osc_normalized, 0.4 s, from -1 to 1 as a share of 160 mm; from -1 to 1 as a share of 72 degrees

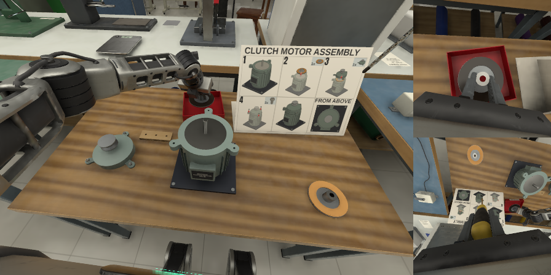R 393 -259 473, 29 3 -96, -36 93 -9, 29. L 662 90 82, 51 -11 -86, -21 -98 0, 26. Base. Head 6 51. Camera 116 8 490, 63 7 -78, 11 -99 0

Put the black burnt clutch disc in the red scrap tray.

[0.000, 0.000, 0.000, 0.000, 0.000, 0.000, 0.99, -0.001, -0.001, -0.222, 0.000, 0.000, 0.000, 0.72, 0.000, 0.000, 0.000, 0.000, 0.000]
